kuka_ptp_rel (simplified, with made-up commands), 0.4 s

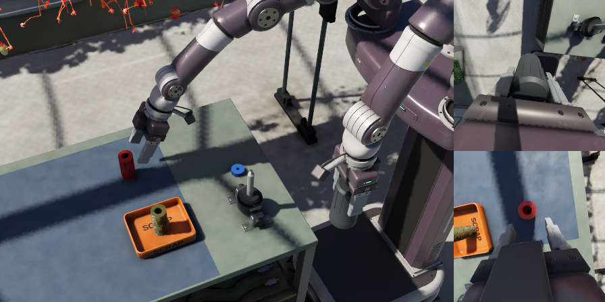R joints 4 73 19 41 0 21 0, 693 -229 91, 44 -3 -90, -6 -100 0, 64. L joints 7 11 25 112 0 32 167, 384 229 265, 0 0 -100, -11 -99 0, 59. Torso joints 837. Base. Camera 935 814 1278, -28 -60 -75, -91 42 0

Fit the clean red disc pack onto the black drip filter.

R: PTP_REL {A1 0.03, A2 8.41, A3 -3.52, A4 -7.29, A5 0.03, A6 -4.23, A7 -0.09}
L: GRIP(45.0)
